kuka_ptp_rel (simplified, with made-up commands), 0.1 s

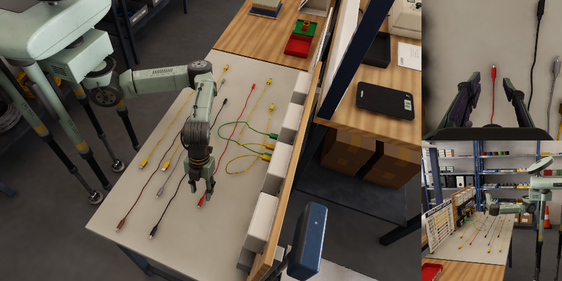R joints -36 92 77 108 -93 -90 16, 701 -190 867, 11 -19 -98, -99 -3 -11, 46. Torso joints 589. Base. Camera 882 -548 1664, -23 56 -79, 92 38 0

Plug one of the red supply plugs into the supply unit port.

PTP_REL {A1 -0.03, A2 -0.15, A3 0.08, A4 0.07, A5 0.11, A6 0.08, A7 0.24}
